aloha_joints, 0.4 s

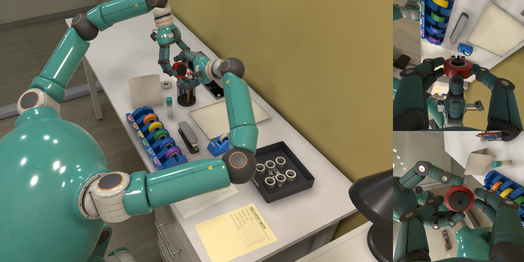R joints 123 63 -57 88 -37 60 -44, 536 29 297, -11 91 -40, 2 -40 -92, 57, tips 0 -37 145, 12 37 147, -12 38 147. L joints 148 58 -74 78 -55 92 69, 536 37 299, 2 -40 -92, 99 13 -3, 48, tips 0 32 145, 12 -33 146, -12 -33 147. Torso joints 272. Base. Camera -111 -808 985, 48 56 -68, 76 -65 0
[2.587, 1.017, -1.284, 1.366, -0.968, 1.606, 1.207, 0.38, 0.000, 0.032, 0.145, 0.012, -0.033, 0.146, -0.012, -0.033, 0.147, 2.139, 1.105, -0.998, 1.544, -0.651, 1.044, -0.770, 0.45, 0.000, -0.037, 0.145, 0.012, 0.037, 0.147, -0.012, 0.038, 0.147, 0.272, 0.000, 0.000, 0.000]

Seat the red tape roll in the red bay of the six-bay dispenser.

[2.584, 1.025, -1.283, 1.375, -0.967, 1.605, 1.207, 0.26, 0.000, 0.018, 0.142, 0.012, -0.022, 0.144, -0.012, -0.022, 0.145, 2.138, 1.111, -0.993, 1.538, -0.647, 1.056, -0.774, 0.48, 0.000, -0.039, 0.145, 0.012, 0.038, 0.147, -0.012, 0.038, 0.147, 0.272, 0.000, 0.000, 0.000]
